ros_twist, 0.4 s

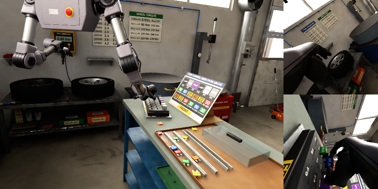R 333 -487 83, 32 -70 -64, 94 12 33, 13, tips 15 26 109, 22 63 110, 5 45 63, -12 43 56, -28 40 51. L 408 288 310, 47 8 -88, -88 10 -46, 96, tips 15 12 123, 26 -105 124, 5 -106 125, -16 -106 122, -40 -102 103. Base. Camera -1001 -590 508, 94 15 -29, 18 -98 5

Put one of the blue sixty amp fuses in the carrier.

right_twist: {linear: {x: 0.000, y: 0.000, z: -0.024}, angular: {x: 0.02, y: 0.00, z: 0.00}}
right_gripper: {position: 0.000}
right_thumb: {thumb_x: 0.000, thumb_y: 0.000, thumb_z: 0.000}
right_index: {index_x: 0.000, index_y: 0.000, index_z: 0.000}
right_middle: {middle_x: 0.000, middle_y: 0.000, middle_z: 0.000}
right_ring: {ring_x: 0.000, ring_y: 0.000, ring_z: 0.000}
right_little: {little_x: 0.000, little_y: 0.000, little_z: 0.000}
left_twist: {linear: {x: 0.000, y: 0.000, z: 0.000}, angular: {x: 0.00, y: 0.00, z: 0.00}}
left_gripper: {position: 0.096}
left_thumb: {thumb_x: 0.000, thumb_y: 0.000, thumb_z: 0.000}
left_index: {index_x: 0.000, index_y: 0.000, index_z: 0.000}
left_middle: {middle_x: 0.000, middle_y: 0.000, middle_z: 0.000}
left_ring: {ring_x: 0.000, ring_y: 0.000, ring_z: 0.000}
left_little: {little_x: 0.000, little_y: 0.000, little_z: 0.000}
cmd_vel: {linear: {x: 0.000, y: 0.000}, angular: {z: 0.000}}
